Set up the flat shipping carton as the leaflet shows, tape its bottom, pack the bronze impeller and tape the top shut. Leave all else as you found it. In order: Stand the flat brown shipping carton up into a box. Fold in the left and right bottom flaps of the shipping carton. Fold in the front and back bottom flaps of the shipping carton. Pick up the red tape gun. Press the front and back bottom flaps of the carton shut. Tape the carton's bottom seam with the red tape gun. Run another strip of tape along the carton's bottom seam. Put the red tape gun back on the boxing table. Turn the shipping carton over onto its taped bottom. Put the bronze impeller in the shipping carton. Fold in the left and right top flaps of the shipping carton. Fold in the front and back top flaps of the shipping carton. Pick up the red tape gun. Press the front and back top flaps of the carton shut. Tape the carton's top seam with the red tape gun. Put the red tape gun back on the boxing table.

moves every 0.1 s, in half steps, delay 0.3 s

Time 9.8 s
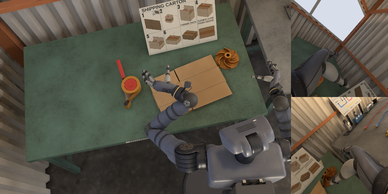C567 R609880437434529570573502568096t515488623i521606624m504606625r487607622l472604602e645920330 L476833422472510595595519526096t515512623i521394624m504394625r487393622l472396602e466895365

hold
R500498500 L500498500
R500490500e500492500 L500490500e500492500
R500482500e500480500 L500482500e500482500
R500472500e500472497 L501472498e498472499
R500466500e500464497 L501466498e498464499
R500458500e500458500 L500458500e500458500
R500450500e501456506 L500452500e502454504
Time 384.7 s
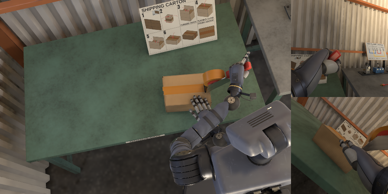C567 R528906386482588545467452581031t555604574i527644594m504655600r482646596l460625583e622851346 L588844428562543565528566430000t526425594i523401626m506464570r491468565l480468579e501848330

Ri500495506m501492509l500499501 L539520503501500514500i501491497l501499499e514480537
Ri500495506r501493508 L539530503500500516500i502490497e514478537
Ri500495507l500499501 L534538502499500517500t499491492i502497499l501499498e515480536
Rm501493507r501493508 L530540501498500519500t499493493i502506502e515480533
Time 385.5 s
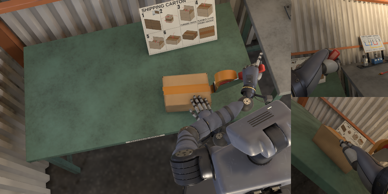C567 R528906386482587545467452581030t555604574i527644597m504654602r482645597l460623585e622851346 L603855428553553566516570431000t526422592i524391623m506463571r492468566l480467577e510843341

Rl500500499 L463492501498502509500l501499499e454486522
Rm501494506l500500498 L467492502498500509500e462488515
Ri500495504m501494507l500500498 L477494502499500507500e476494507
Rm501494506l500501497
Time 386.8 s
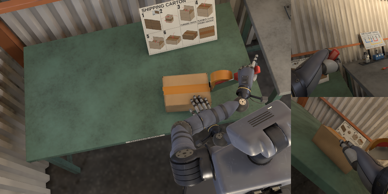C567 R528906386482587545467451581029t555604574i527643597m504653603r483644598l460625583e622851346 L597857428551556566512571430000t526422592i524393624m506463571r492468568l480465576e502839346

Rm500498500l501498503 L486504504500500513500l500499498
Rm500498500r500495506
Rm500497501
Rm500500499l500498502
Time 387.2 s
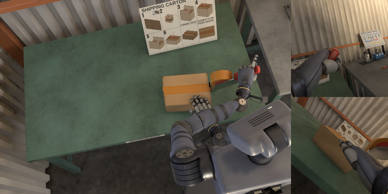C567 R528906386482587545467452581030t555604574i527644596m505654601r483645597l460624584e622851346 L596857428549557566511571430000t526422592i524392623m506463571r492469569l480465576e502839346

Ri499494507m500501498l500497503
Rm500497504r500493507 L489506504
Ri499493508l500498501 L489508504
Rm500501500 L489514504
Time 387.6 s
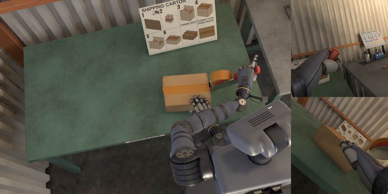C567 R528906386482588545467452581030t555604574i527645595m505654599r483646596l460624584e622851346 L596857428549557566511571430000t526422592i524392623m506463571r492469569l480465576e502839346

Rm500498503 L489522504
Ri499492508m500498504l500498502 L490526502
Rr500493508l500497504 L492528504
Ri500492509m500497504 L492526504
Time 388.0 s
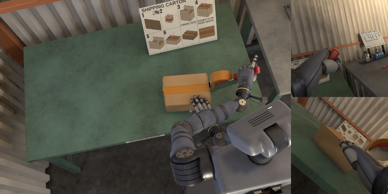C567 R528906386482588544466452581031t555604574i527645595m504655599r482646596l460623584e622851346 L596859428549557566511571430000t526422592i524392623m506463571r492469569l480465576e502839346

Ri500492509m500497504r500493508 L492520504
Rm500497504 L490512502
L489508504
Rm500497504r501494506
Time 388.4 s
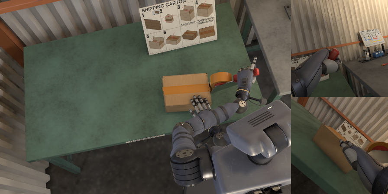C567 R528906386482588545466452581030t555604574i527644596m504654601r482645597l460623585e622851346 L597864428549557566511571430000t526422592i524392623m506463571r492469569l480465576e504840345

Rm500497503r501493507
Rm500498502r501494506
Rr501493507l501498503 L489500504
Rm500497504 L482494503499500507500
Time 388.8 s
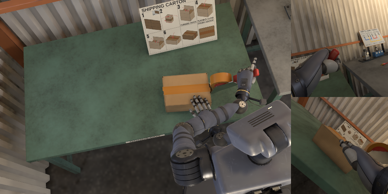C567 R528906386482587545466452581030t555604574i527644597m504654601r482645597l460623585e622851346 L597864428549557566511571430000t526422592i524392623m506463571r492469569l480465576e504840345

Ri500492508l501498502 L475484502500500500500
Rm500497503 L466474503499500492500
L461466504500500487500
Rm499497503 L461464504499500486500
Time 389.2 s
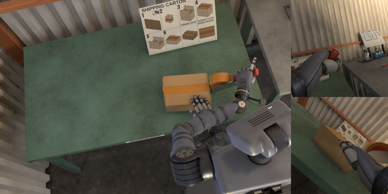C567 R528906386482587545466452581030t555604574i527644597m505654601r482645597l460623585e622851346 L596863428551556566512571431000t526422592i524392623m506463571r492469569l480465576e503840345

Rm499496504l500498503 L465466502497500487500e463494501
L470474501499500492500
Rl500498502 L480482502500500497500
Rl501499502 L487492503
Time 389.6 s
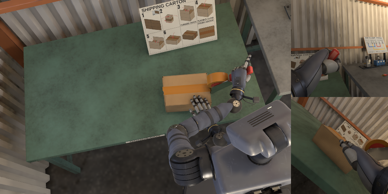C567 R528906386482587545467451581030t555604574i527644597m504654601r482645598l460622585e622851346 L590856428559547566524568430000t526422592i524392623m506463571r492468568l480465576e497841343

hold
Ll500499498
Rr500494506l501496504
Rl500499501 L497500503499500507500
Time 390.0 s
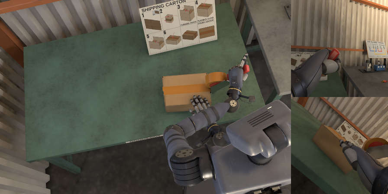C567 R528906386482587545467451581030t555604574i527643597m504653602r482645598l460623585e622851346 L587852428562542566529566431000t526422592i524392623m506463571r492468568l480465576e494841343

R504514498l500496504 L503498503500502503500l500499498
R504506498m500497504r501494506l500499501 L512494502498502496500l500498498
R504494498l500499500 L520488501499500486500
R504482498 L526476500498500480500
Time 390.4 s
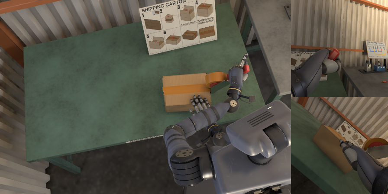C567 R528906386482587545467451581030t555604574i527643597m504653602r482644598l460623586e622851346 L587852428563541566530566431000t526422592i524393623m506463571r492468568l480464575e494841342

R503472500r501496505l500501499 L521458499498500480500l500499499
R503466500m500501498r500497503 L510440500498500483500
R504466498i500503497m500502497r500504496l500501499 L496430499500500484500e491492508
R510472498498496499500i500506494m500503497r499506494 L478422498501500486500l500498499e478490508
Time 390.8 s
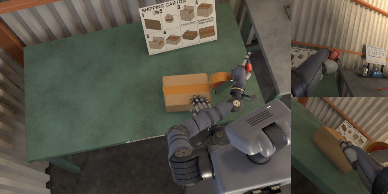C567 R528903386483589542466455582026t555604574i527638602m504651605r483640603l460621586e623851347 L591848428568532566538561430000t526422592i524394624m506463571r492468566l479463573e498842342

R523480498498492499500i500506493m500502498r499506494 L461418497501500483500l500498498e465490505
R534488497500490500500i500504496 L449414499499500479500
R539494496500490500500i500502498 L442414499499500479500
R542496496500488500500 L437416498499500479500
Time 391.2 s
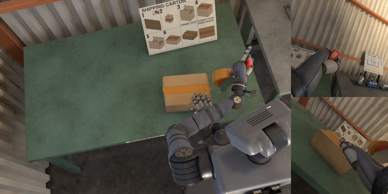C567 R530896385483590540464456582028t555604574i527641600m504653602r483644599l460623585e626850348 L589832428572522566547555431000t526422592i524394624m506463571r491468566l479462573e497841343

R543496494498488499500 L430420497501500480500
R542496496498488499500 L424424497501500480500
R542496496500488500500 L419428498500500482500
R542496496500488500500e552474512 L416432498500500484500
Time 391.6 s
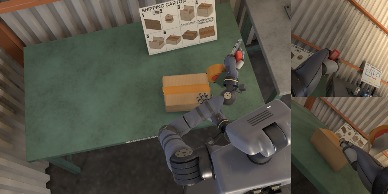C567 R538895384480590539457456579030t555604574i527643597m504653602r482645598l460623585e637847349 L577814428575509566556545430000t526422592i524394624m506463571r491468566l479462572e488840342

R543498494499488502500e549472512 L414432497500500484500
R542496496499488502500e549470509 L417434497501500483500
R543492499497488500500 L423436496500502482500
R546484507493490505500 L437444495498506483500
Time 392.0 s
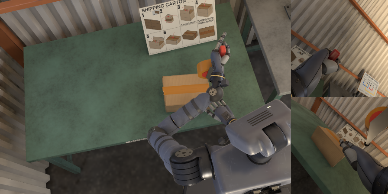C567 R547894383477590536450457575030t555604574i527643597m504653602r482645598l460623585e648842351 L559798428575498566562537430000t526422592i524394624m506463571r491468566l479462572e476836341

R555470522488490511500 L459456490496512486500
R559454535482490519500 L484472484495518488500
R564440545478492523500 L503484484493524486500
R565434551476492527500e573410509 L512490482492528488500
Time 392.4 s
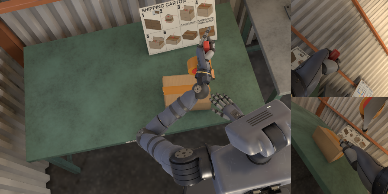C567 R557892384471591531445458572030t555604574i527643597m504653602r482645598l460623585e660835352 L544786427577488563564527428000t526422592i524394624m506463571r491468566l479462572e465831338

R563434552474492528500e567410501 L517490480492528488500e472472500
R563434552474492528500 L514490480492528488500e469466503
R565434551474492528500 L514492480492528488500e468462505
R563436549473492527500 L514492480492528488500e469462506
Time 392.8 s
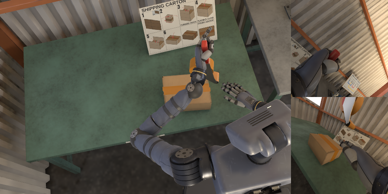C567 R570879393454588514448460575030t555604574i527643597m504653602r482645598l460623585e676818354 L545782423585482549552517416000t526422592i524394624m506463571r491468566l479462572e459828337

R557438547474492525500 L515492481492528488500e474466507
R545436540476492527500 L514492483492526491500e478470505
R522436526474492528500 L514492483492526491500e482472506
R500436516474492528500 L514492483493524489500e483476504
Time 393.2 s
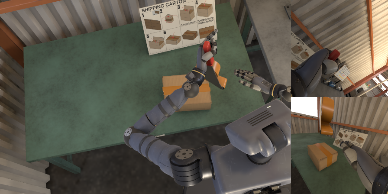C567 R583864403437578495451465580030t555604574i527643597m504653602r482645598l460623585e686804350 L548780418591475532535508407000t525422592i524394624m506463571r491468566l479462572e453822337

R485438506476492527500 L513494485493524489500e491482505
R476438501476492527500 L513494485492524491500e495488503
R473438498474492528500 L513492485494522492500e499494504
R473438498474492528500 L514492483495522491500e501496506
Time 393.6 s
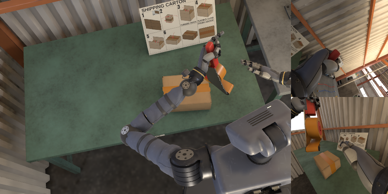C567 R586850407424561479453470583030t555604574i527643597m504653602r482645598l460623585e688802347 L551779414593468516517500402000t525422592i524394624m506463571r491468566l479462571e450817338

R474438497474492525500 L514492483493522489500
R474438497474492525500 L514492483493524489500
R473438498474492528500 L514494483493524489500
R473438498474492528500 L514494486493522489500
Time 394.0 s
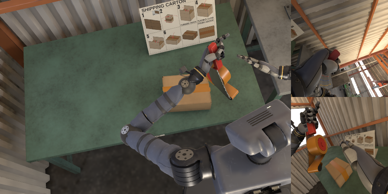C567 R580836407415539464453476585030t555604574i527643597m504653602r482645598l460623585e687803350 L554777410592462502500495400000t525422592i524394624m506463571r491468565l479461571e450817338

R474442497477492525500 L514494486494522492500e517516504
R478450498479494522500 L511494486494518492500
R484464497484496516500 L509496489495512493500
R490478497491498511500 L505496494498508496500
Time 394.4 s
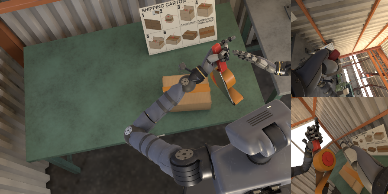C567 R574822406412514454452483586030t555604574i527643597m504653602r482645598l460623585e684805354 L557775407588454489483491402000t525422592i524394624m506463571r491468565l479461571e453821339

R495490496496498505500
R498498499 L501498498
L501498498499500502500
hold
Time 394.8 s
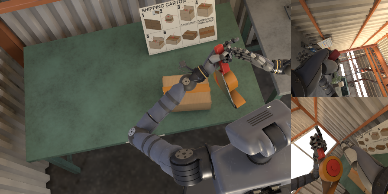C567 R571815406413500451451486586030t555604574i527643597m504653602r482645598l460623585e682807356 L558775405585450482474490404000t525422592i524394624m506463571r491468565l479461571e457824339

hold
hold
hold
L501498496
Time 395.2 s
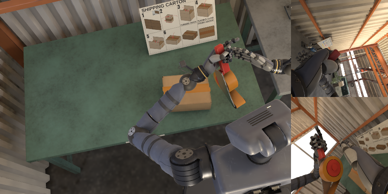C567 R571815406413500450451486586030t555604574i527643597m504653602r482645598l460623585e682807356 L558775405585450482474490404000t525422592i524394624m506463571r491468565l479461571e457824339

L499496494
L501496496
hold
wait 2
Rt503499500
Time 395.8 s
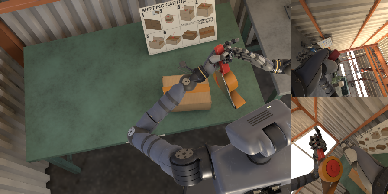C567 R571815406413500450451486586030t555604574i527643597m504653602r482645598l460623585e682807356 L558775404585450482474490404000t525422592i524394624m506463571r491468565l479461571e456824339

Rt522482508i498497503m500497502r501499500
Rt530450524i496492506m500491505r502497502l501501500
Rt512417537i495491507m500486505r504492505l504501500
Rt470399534i496490507m500482504r504491504l507501499
Rt437407511m500489500r503490504l508501499
